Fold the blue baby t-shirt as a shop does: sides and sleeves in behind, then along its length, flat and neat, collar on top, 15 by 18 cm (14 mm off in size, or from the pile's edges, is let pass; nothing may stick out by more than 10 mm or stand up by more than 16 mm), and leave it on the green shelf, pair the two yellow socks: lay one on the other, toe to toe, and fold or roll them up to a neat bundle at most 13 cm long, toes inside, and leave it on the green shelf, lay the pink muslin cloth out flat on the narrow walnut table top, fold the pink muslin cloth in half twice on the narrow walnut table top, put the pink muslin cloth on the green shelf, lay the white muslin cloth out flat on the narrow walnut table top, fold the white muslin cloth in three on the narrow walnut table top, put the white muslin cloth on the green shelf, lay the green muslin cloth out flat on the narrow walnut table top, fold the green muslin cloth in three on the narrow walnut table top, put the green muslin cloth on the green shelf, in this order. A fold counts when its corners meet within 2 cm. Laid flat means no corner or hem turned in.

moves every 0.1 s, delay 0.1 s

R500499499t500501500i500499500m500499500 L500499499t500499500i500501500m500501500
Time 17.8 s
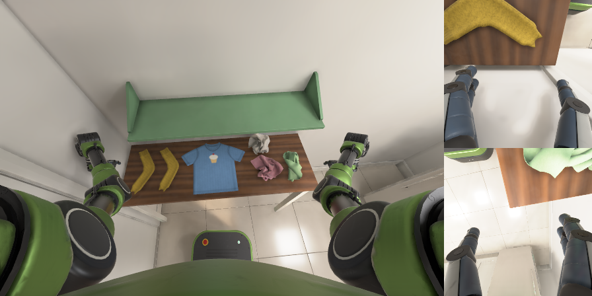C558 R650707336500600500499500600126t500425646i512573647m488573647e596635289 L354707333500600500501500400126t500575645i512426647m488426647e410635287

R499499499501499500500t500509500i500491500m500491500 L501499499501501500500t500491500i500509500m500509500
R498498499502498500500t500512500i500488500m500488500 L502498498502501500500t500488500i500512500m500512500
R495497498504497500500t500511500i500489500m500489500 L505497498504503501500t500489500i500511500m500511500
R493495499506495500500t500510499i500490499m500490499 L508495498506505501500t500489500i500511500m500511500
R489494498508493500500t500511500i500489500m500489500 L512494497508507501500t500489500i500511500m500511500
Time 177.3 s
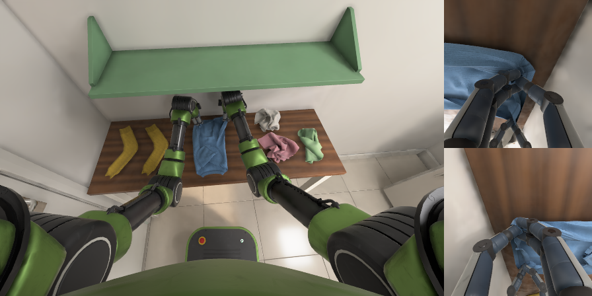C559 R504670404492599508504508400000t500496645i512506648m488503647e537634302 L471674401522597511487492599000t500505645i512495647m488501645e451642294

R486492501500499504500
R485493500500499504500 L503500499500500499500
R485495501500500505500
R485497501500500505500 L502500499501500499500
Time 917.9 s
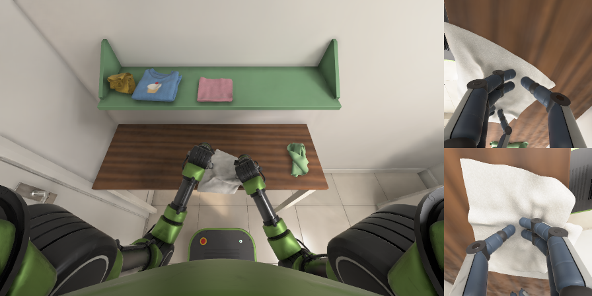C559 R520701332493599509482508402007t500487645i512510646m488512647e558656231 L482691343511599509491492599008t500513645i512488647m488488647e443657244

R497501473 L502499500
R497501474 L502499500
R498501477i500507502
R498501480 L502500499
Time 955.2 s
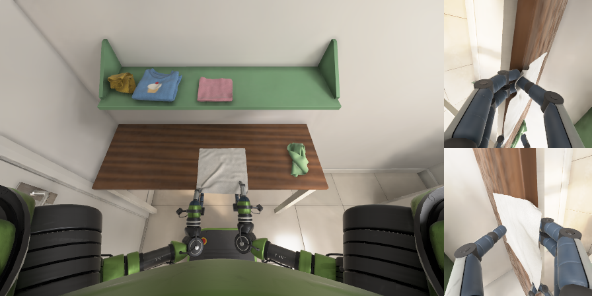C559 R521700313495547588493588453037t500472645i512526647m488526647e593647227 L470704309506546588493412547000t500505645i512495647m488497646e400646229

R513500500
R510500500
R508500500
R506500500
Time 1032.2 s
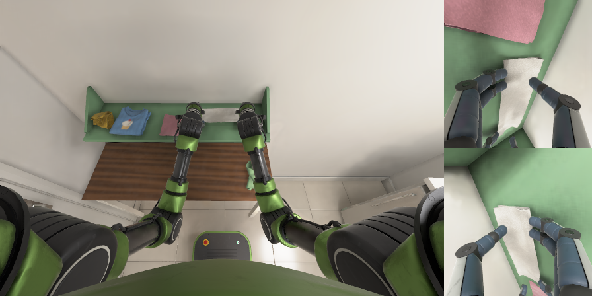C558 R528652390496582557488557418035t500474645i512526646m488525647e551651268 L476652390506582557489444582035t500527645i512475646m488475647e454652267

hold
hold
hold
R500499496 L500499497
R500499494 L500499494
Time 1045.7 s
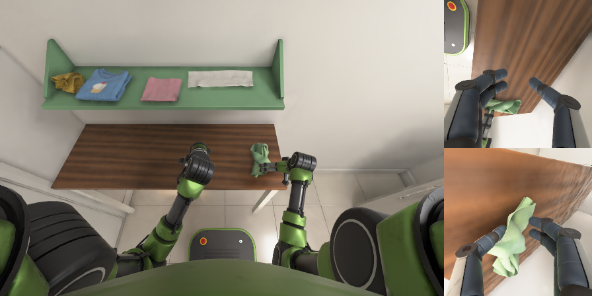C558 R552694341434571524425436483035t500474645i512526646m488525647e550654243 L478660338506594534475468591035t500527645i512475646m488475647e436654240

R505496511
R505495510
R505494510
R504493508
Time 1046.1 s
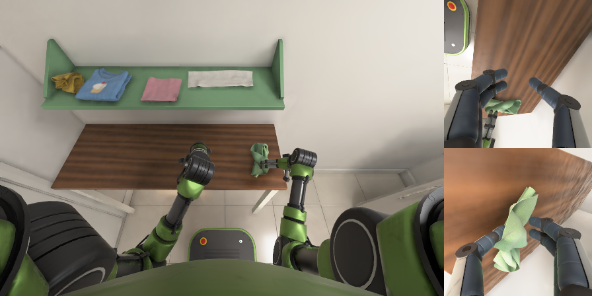C558 R554693345434571524425436483035t500474645i512526646m488525647e552654247 L478660338506594534475468591035t500527645i512475646m488475647e436654240

R504493507
R503493506
R503494505
R502495503
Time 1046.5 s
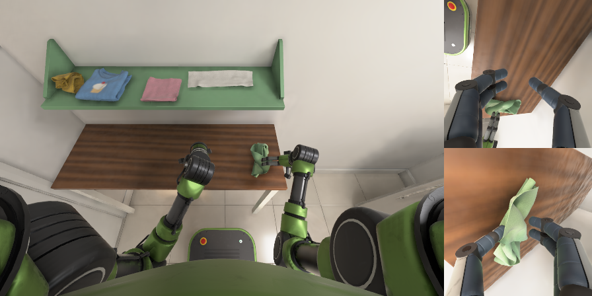C558 R555691347434571525425436483035t500474645i512526646m488525647e553654250 L478660338506594534475468591035t500527645i512475646m488475647e436654240

hold
hold
R500498500
hold
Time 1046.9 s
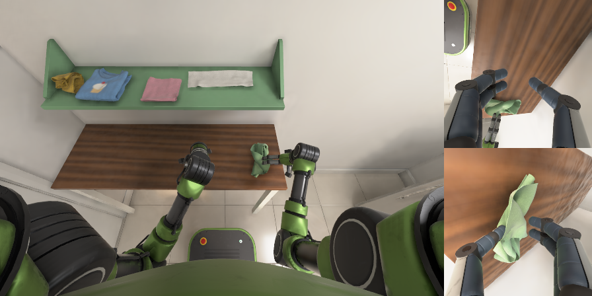C558 R556690348434571525425436483035t500474645i512526646m488525647e553654250 L478660338506594534475468591035t500527645i512475646m488475647e436654240

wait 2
R499499500
R499498500
R498497501
R497496501
R495495502
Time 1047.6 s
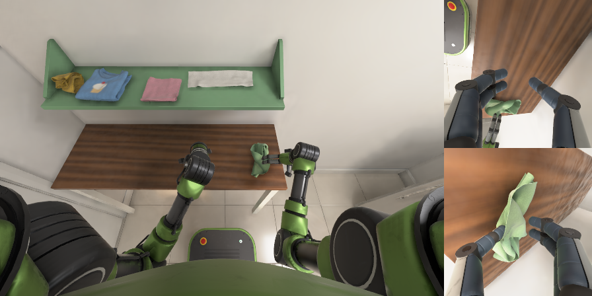C558 R555690349434571525425436483035t500474645i512526646m488525647e553654251 L478660338506594534475468591035t500527645i512475646m488475647e436654240

R494495502
R494495502
R494496502
R495496501
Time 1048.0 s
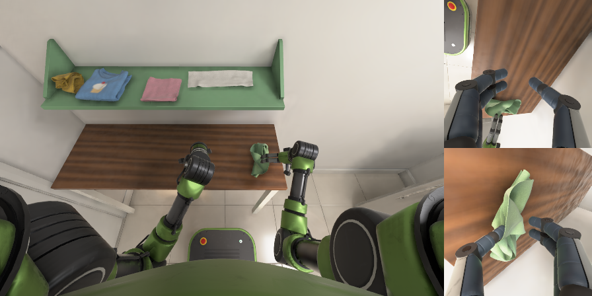C558 R554688349434571524425436483035t500474645i512526646m488525647e553654252 L478660338506594534475468591035t500527645i512475646m488475647e436654240

R496497501
hold
hold
hold
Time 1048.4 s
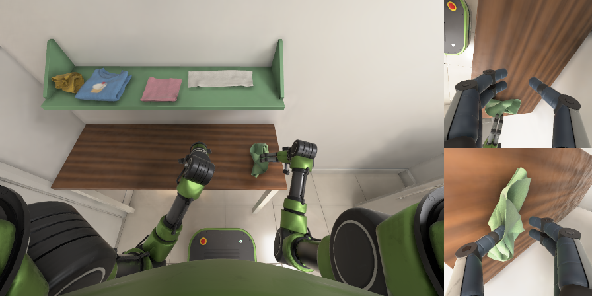C558 R553688350434571525425436483035t500474645i512526646m488525647e553654252 L478660338506594534475468591035t500527645i512475646m488475647e436654240

R500500499t500504500i500496500m500496500
R501500499i500495500m500495500
R502501499t500505500
R503501500t500505500i500495500m500495500
R503502500t500505500i500495500m500495500
R503502500t500504500i500495500m500495500
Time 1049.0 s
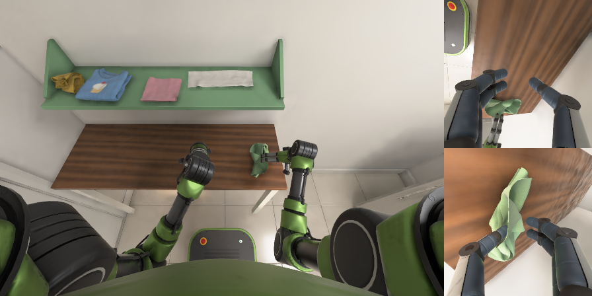C558 R553688350434571525425436483023t500479645i512520646m488520647e553654252 L478660338506594534475468591035t500527645i512475646m488475647e436654240

R503502500t500504500i500495500m500495500
R503502500t500504500i500495500m500495500
R503502500t500504500i500495500m500495500
R503502500t500504500i500495500m500495500
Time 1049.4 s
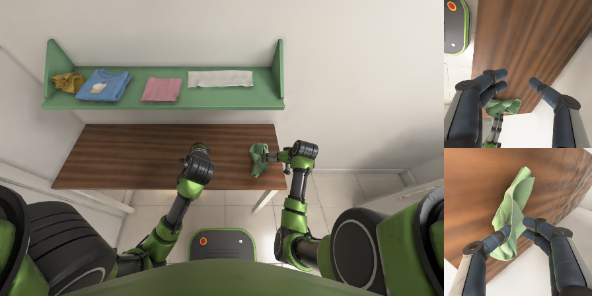C558 R554689350434571525425436483012t500485645i512514647m488513647e553654253 L478660338506594534475468591035t500527645i512475646m488475647e436654240

R503502500t500504500i500495500m500495500
R503501500t500504500i500495500m500495500
R503501500t500505500i500495500m500495500
R503501500t500505500i500495500m500495500
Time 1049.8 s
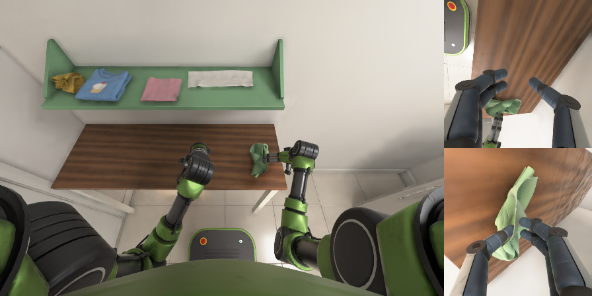C558 R555690351434571524425436483003t500489645i512509647m488509647e554654253 L478660338506594534475468591035t500527645i512475646m488475647e436654240

Rt500505500i500495500m500495500
R501501499t500505500i500495500m500495500
Rt500505500i500495500m500495500
R500500499t500506500
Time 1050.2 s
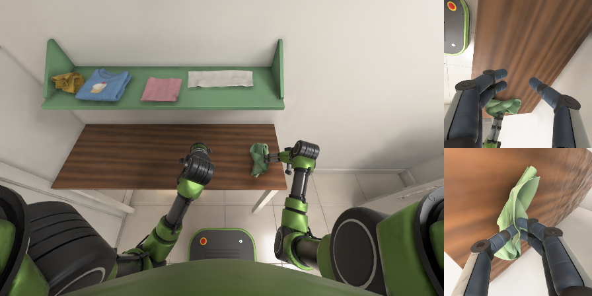C558 R556690351434571524425436483000t500493646i512505647m488505647e554654253 L478660338506594534475468591035t500527645i512475646m488475647e436654240

Rt500506497i500494497m500494497
Rt500516492i500486494m500486494
Rt500524486i500479489m500479489
Rt500525485i500479489m500478489
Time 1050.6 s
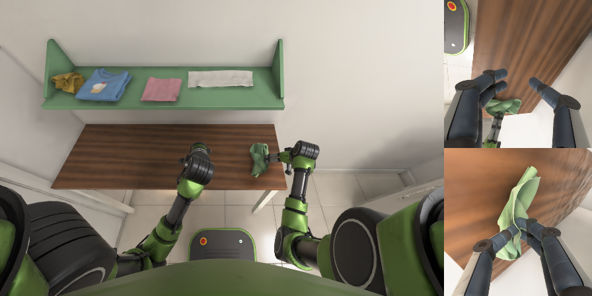C558 R556690351434571524425436483000t500494646i512504647m488503648e554654253 L478660338506594534475468591035t500527645i512475646m488475647e436654240

hold
Ri500480489 L499499499
R500497499500500499500m500480489 L498499499
R499495499501499497500 L496500499500499500500
R498492498501499494500 L492500499500498499500
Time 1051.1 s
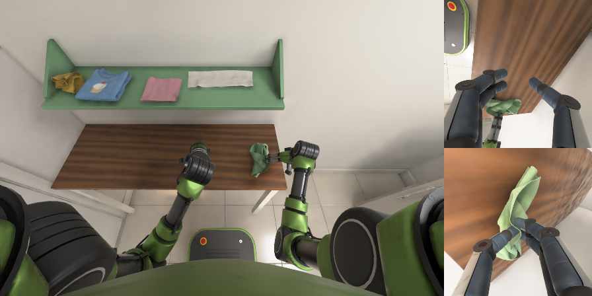C558 R556690351435572524425437483000t500495646i512503647m488502647e554654253 L478660338506594534474468591035t500527645i512475646m488475647e436654240

R497489497502498492500 L489501500
R494484496503497489500 L484501500500497499500
R492481495504496487500 L480502501500496499500
R488477494504495485500 L474502501499495498500
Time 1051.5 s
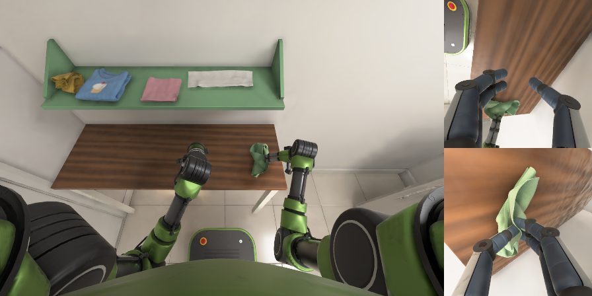C558 R555687350441577525419444480000t500495646i512502647m488502647e553654251 L474660338506594534472469591035t500527645i512475646m488475647e435654238

R485473494504494483500 L469503501499495498500
R479470494503493482500 L465504501499494498500
R475470494503493482500 L463504500499494498500
R471471494503492482500 L462505501499494498500
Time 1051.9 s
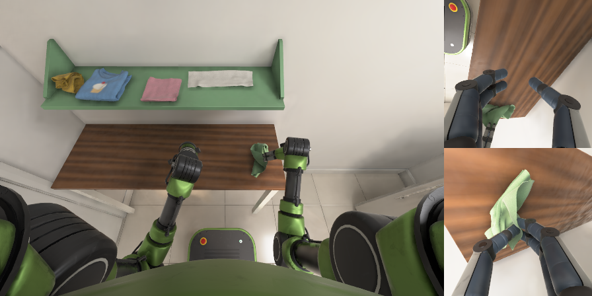C558 R551679348455586524412461473000t500495646i512502647m488502647e552654250 L465661339506594533466471589035t500527645i512475646m488475647e435653234

R469472495503492483500 L462505501499494498500
R468474496502493485500 L463505501499494499500
R467476496502494488500 L464504501499494499500
R467479497501495490500 L466504501499494499500
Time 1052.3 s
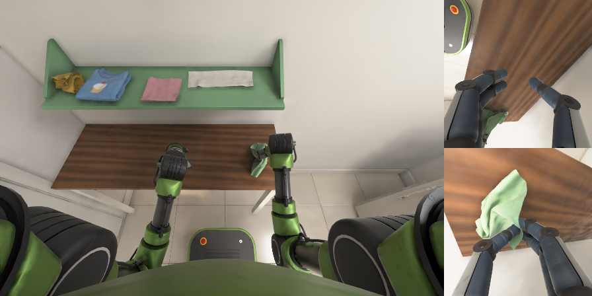C558 R540669347471593524409480464000t500496646i512502647m488502647e551654252 L451663340506594532459473587035t500527645i512475646m488475647e437653231

R466481497501495491500 L467504501499495499500
R467484498500495492500 L469504502499495499500
R468486498500496493500 L472504502499495499500
R473489498500497494500 L477503501499496499500
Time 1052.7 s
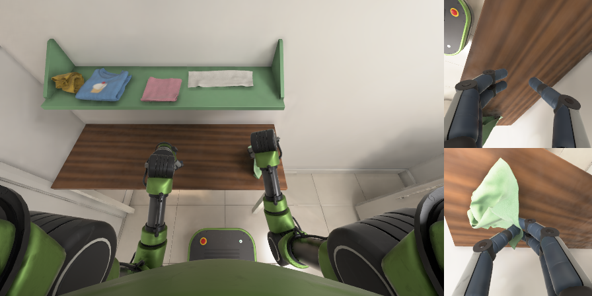C558 R531665347478595523409489460000t500496646i512502647m488502647e548654256 L443665340506595531454475585035t500527645i512475646m488475647e440653230

R477491499500497495500 L482502500500497499500
R483494499 L487501500500498499500
R488496499500498498500 L491500500500498500500
R493497499 L495500500
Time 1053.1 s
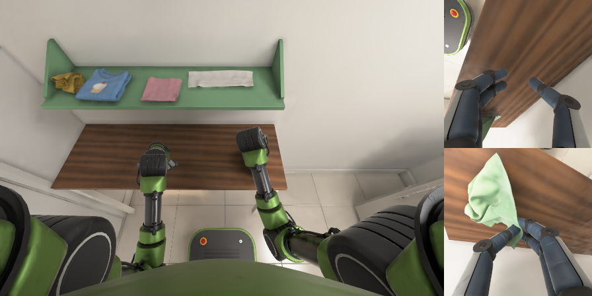C558 R524662347482596522410493457000t500496645i512502647m488502647e546653259 L437666341506595531451476584035t500527645i512475646m488475647e441653230

hold
hold
L500499499
hold
hold
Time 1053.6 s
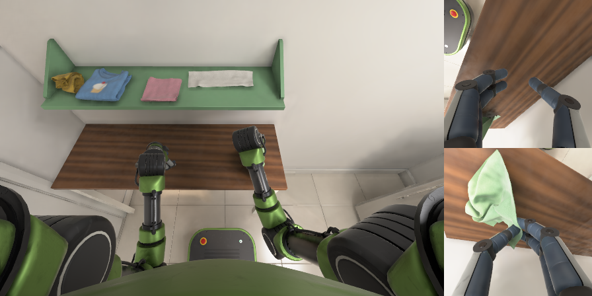C558 R523662347483596522410494457000t500496645i512502647m488502647e546653260 L436666341505595531450476583035t500527645i512475646m488475647e441653231

hold
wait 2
R498500499500500499500 L500500499
R495500500 L499500499
R491501500500500498500 L498500499
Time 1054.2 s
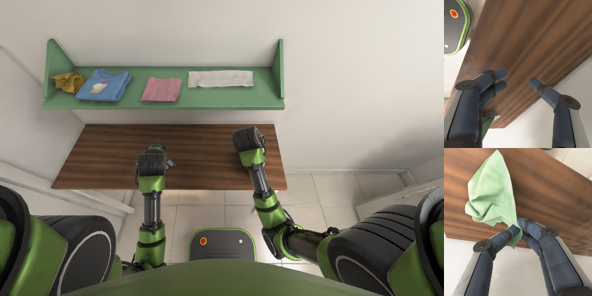C558 R523662347483596522410494457000t500496645i512502647m488502647e545653260 L436666341505595531450476583035t500527645i512475646m488475647e441653231

R486502501499500498500 L496500499500499499500
R481503502499500497500 L495500499
R476504503499500497500 L494501499
R472506503499500496500 L493501499500498500500
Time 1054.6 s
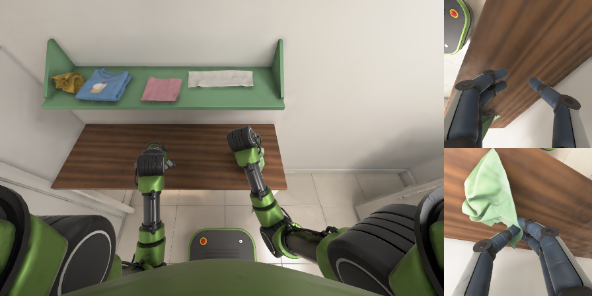C558 R518663347486597521410496457000t500496645i512502647m488502647e543653262 L434666341506595531450476583035t500527645i512475646m488475647e441653231

R470508503498501496500 L492502499
R469510504498500496500 L491502499500498500500
R469511505498500496500 L491502499500498499500
R470512505498500496500 L491502499
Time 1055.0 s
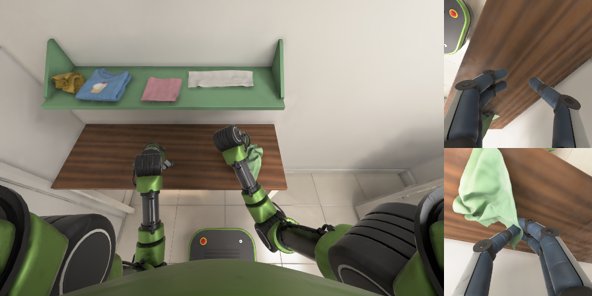C558 R509665349490598520410499457000t500496645i512502647m488502647e538651266 L432667341505595531448476582035t500527645i512475646m488475647e442653231

R470514505499501496500 L491502499
R471516505499500496500 L491502499500499500500
R472518505499500495500 L491502499
R473519506499500495500 L491502499500498500500
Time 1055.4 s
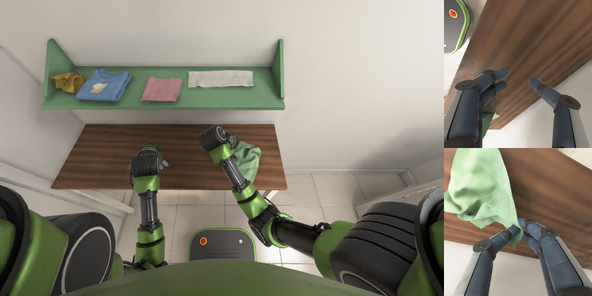C558 R499670351495598518410503458000t500496645i512502647m488502647e533649270 L429667341506595531447477581035t500527645i512475646m488475647e443653231

R473521506499500495500 L491503499
R474521507499501496500 L490503499
R474522506499501496500 L490503499500499500500
R474521507498500496500 L489503499500498499500
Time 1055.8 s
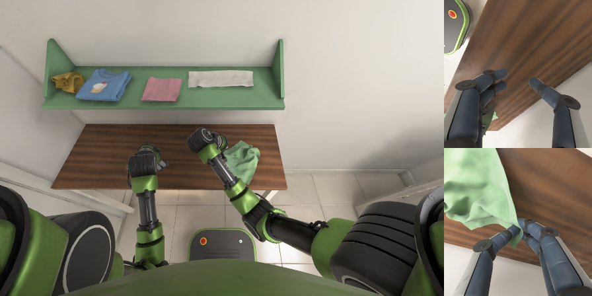C558 R491677353501599517410508458000t500496645i512502647m488502647e528647274 L426669341505595531446477581035t500527645i512475646m488475647e444653231

R473521507498500495500 L488503499
R473520507498500495500 L487504499500498499500
R474520506499500494500 L487504499
R475519506499500495500 L487504499500498500500
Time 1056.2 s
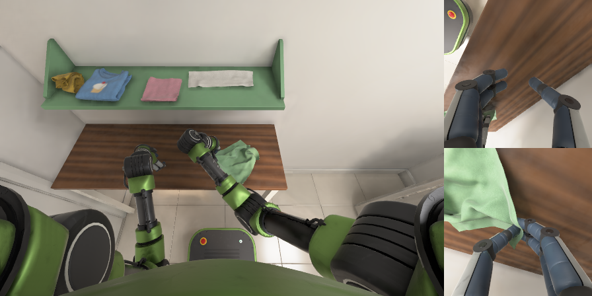C558 R481685356507599514410512458000t500496645i512502647m488503647e521643278 L421670341506595531444478580035t500527645i512475646m488475647e445653231

R478517506499501495500 L487503499
R481514505499501496500 L489503500500498500500
R485512504499500497500 L491502500
R489509503499500498500 L493502499
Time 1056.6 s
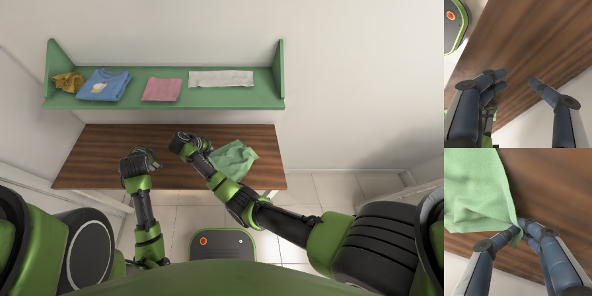C558 R476690358512598513410516459000t500496645i512502647m488503647e514638283 L418671341506595531442478579035t500527645i512475646m488475647e445653232

R492506502499500498500 L495501499
hold
hold
hold
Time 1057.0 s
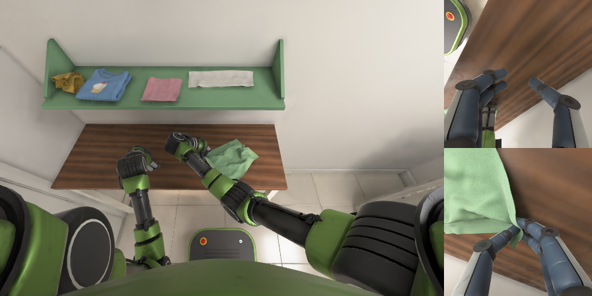C558 R473692358514598512411518458000t500496645i512502647m488503647e511636285 L416672341506595531442478578035t500527645i512475646m488475647e446653232

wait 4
L502499499
R502499499
hold
hold
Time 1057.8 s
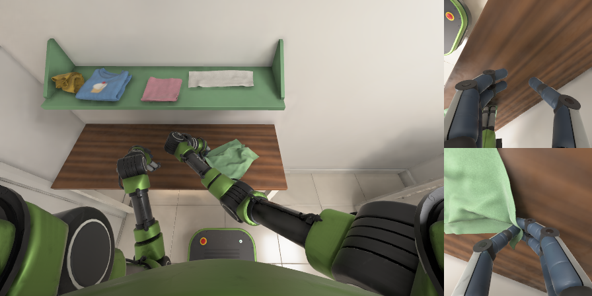C558 R473692359514598512411518458000t500496645i512502647m488503647e511636285 L416672341506595531442478578035t500527645i512475646m488475647e446653232

L501499500
hold
hold
L501499499
hold
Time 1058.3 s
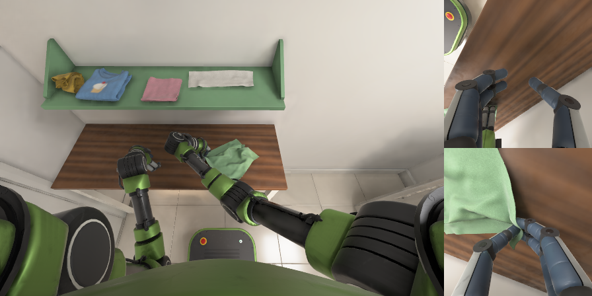C558 R473692359514598512411518458000t500496645i512502647m488503647e512636285 L416672341506595531442478578035t500527645i512475646m488475647e445653233

R500500500 L500499499
R499501500 L499499499
R498503501500499499500 L498499499500499500500
R497505501499499499500 L497499499
R496506501499498498500 L495499499
R495507502 L494499499
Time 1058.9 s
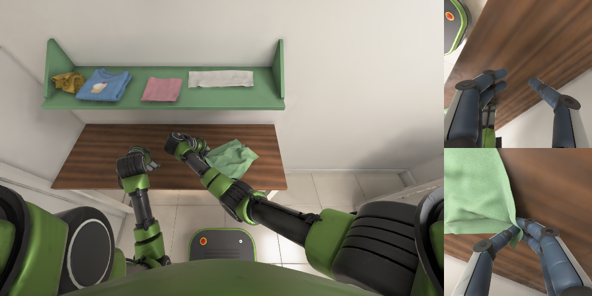C558 R472693359515598511411519458000t500496645i512502647m488503648e510634286 L415672341505595531441478578035t500527645i512475646m488475647e445653233

R495507502499498498500 L494499499500499500500
R495507502 L495499499
R496505501499499499500 L496499499
R498504500
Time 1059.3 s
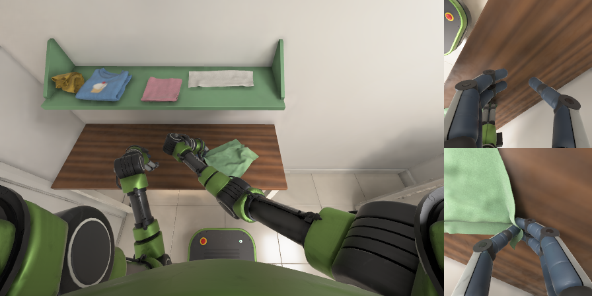C558 R470696360517598511413520456000t500496645i512502647m488503648e508632288 L413672341505595531441478577035t500527645i512475646m488475647e446653234

L499499499
R500500500
hold
hold
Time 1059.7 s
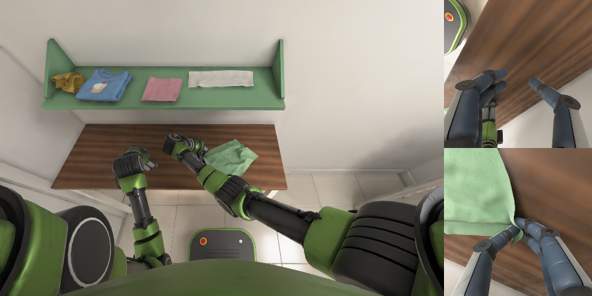C558 R470696360517598510413520455000t500496645i512502647m488503648e507631288 L413672341505595531440478577035t500527645i512475646m488475647e446653234

hold
Rt500523486i500482490m500480489
R500499499t500513492i500491494m500490493
R500498498t500494498i500510499m500508498
R499498498t500484500i500518500m500518500
Rt500482501i500517500m500517500
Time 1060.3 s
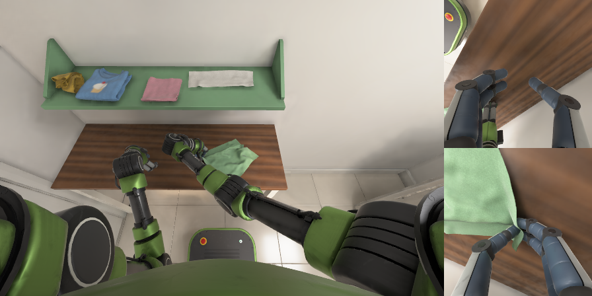C558 R470696360517598510413520455000t500492644i512508646m488508646e507631288 L412672341505595531440478577035t500527645i512475646m488475647e446653234

R500498499t500480502i500519501m500519501
R500498499t500489501i500511500m500511500
R500498499i500506500m500506500
R499498498t500499500
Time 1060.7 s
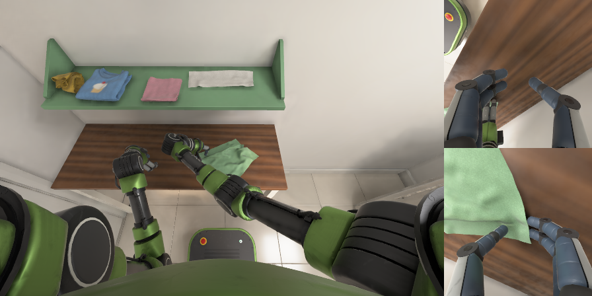C558 R469696360517598510413520455034t500474646i512525646m488525647e507631288 L413672341505595531440478577035t500527645i512475646m488475647e446653234

R499498498
hold
R500498499
hold
hold
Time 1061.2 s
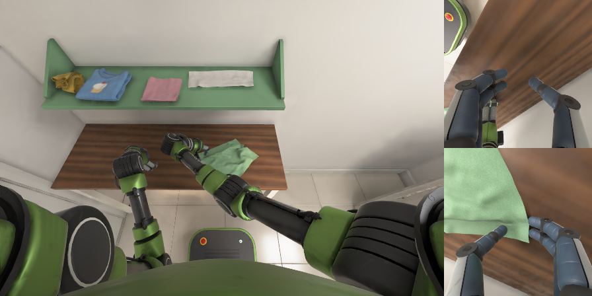C558 R469695360517598510413520455034t500474646i512525646m488525647e506631288 L413672341505595531440478577035t500527645i512475646m488475647e446653234

hold
R497498498 L500499499t500496500i500504500m500505500
R494496497 L499499499t500488500i500511500m500512500
R494490495500499501500 Lt500488500i500511500m500512500
R497485494501498502500 L499500499t500497500i500501500m500502500
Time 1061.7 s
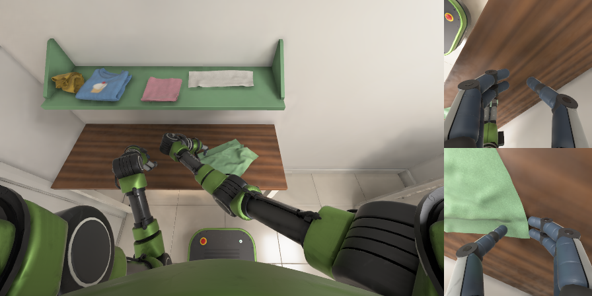C558 R467694359517598510413520455034t500474646i512525646m488525647e505630288 L412672341505595531440478577019t500518646i512482647m488483647e446653234

R503478493501496505500 L500501499t500493498i500505499m500506498
R511473493501494506500 L502502499t500497500i500503500m500503500
R522474494501492507500 L505502500500501500500t500494498i500505499m500505498
R532479495501490506500 L509503501499503500500t500488495i500509497m500510497
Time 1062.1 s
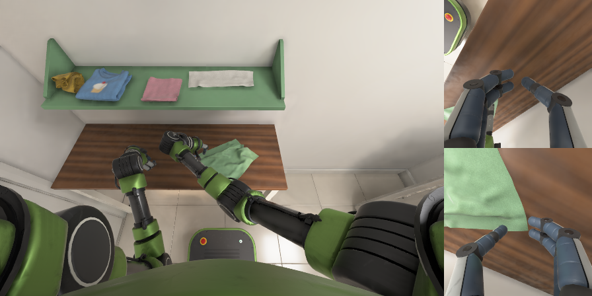C558 R469687358511599512414515451034t500474646i512525646m488525647e511636283 L412672341505595530441478578010t500513645i512486646m488487646e446653234

R542484495502488505500 L513504503499504501500t500500501i500502500m500501500
R549488496502488505500 L518504505499504501500t500498500i500502500m500502500
R555491496502487505500 L522504506499504502500t500506503i500498502m500496502
R558493496501487505500 L524504507499504501500
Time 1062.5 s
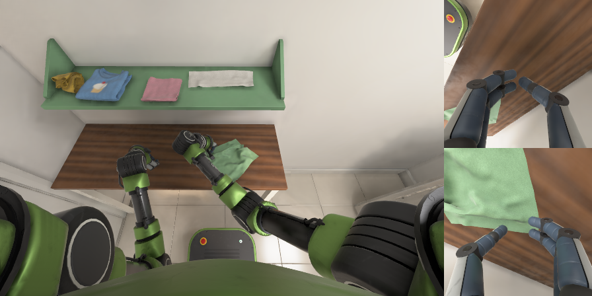C558 R483683357503599514421511440034t500474646i512525646m488525647e525645275 L417674343506596529444479580003t500510644i512489646m488491645e445653234

R559495496501487504500 L526505507499504501500
R557496496502488503500 L526505508499505501500
R555498497502488502500 L527506508498506501500
R553499497502488502500 L528506509498507501500
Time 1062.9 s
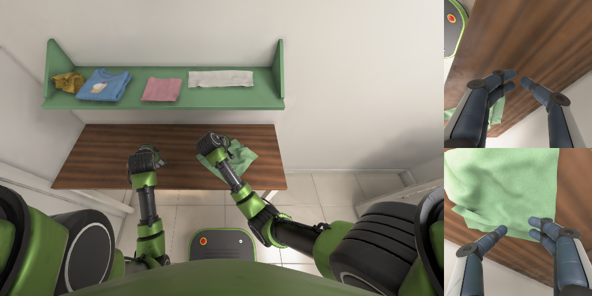C558 R502682356496599516431509428034t500474646i512525646m488525647e537651266 L426676346506596527449480584008t500513645i512488647m488488646e443654235

R552499498502488501500 L530506510498508501500
R552499498502488501500 L532507511498508501500
R552499498502489501500 L533507511498508501500
R551499499502489501500 L533507511499508501500
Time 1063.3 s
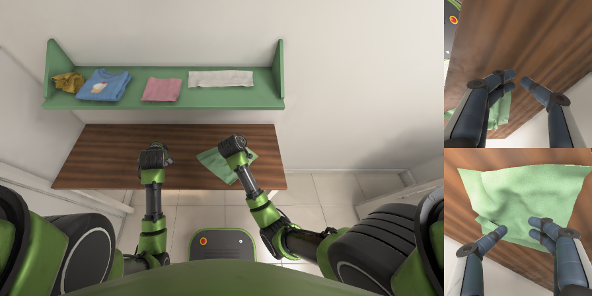C558 R517682355493598516439509421034t500474646i512525646m488525647e546653258 L434678349507597524456481588008t500513645i512488647m488488646e442654238

R551500499502489501500 L533507511499508501500
R551500499502488501500 L532507511498507501500
R551501500502489500500 L532507511498507501500
R551502500502489500500 L531507511498508500500
